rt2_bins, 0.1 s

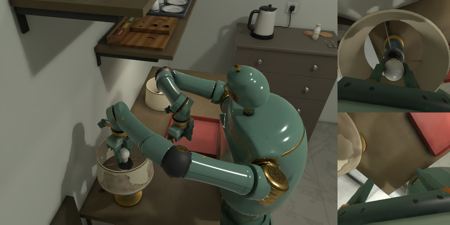R 340 -40 255, -1 0 -100, -69 -73 1, 110. L 566 10 258, 0 0 -100, -69 -73 0, 43. Base. Camera 450 787 1083, -6 -78 -62, -100 6 1

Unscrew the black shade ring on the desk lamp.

0 128 128 128 128 128 128 0 128 128 128 129 129 171 172 128 128 128
